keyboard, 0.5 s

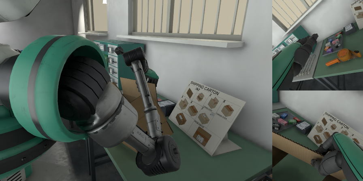R 31 248 782, -13 93 33, 70 -15 70, 0, tips 17 34 122, 21 46 124, 5 46 124, -12 45 120, -27 49 109. L -439 226 914, 29 91 31, -60 42 -68, 30, tips 56 -104 75, 26 -144 97, 5 -153 102, -18 -145 98, -40 -123 85. Base. Camera 574, 0 31 95, 100 -1 0

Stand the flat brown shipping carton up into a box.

R> d26 w5 k4 q13 j1 index 0 -1 -1 middle -1 3 2 L> index 1 -1 -1
